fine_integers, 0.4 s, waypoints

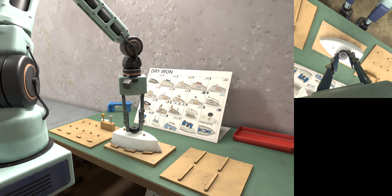R 419 15 933, 0 0 -100, -73 68 0, 35. Base. Camera -108 -480 1204, 75 62 -23, 63 -78 -2
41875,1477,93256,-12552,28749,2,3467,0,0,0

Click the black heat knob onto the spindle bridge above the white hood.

41958,1560,92152,-12415,28839,-19,0,6,1,0
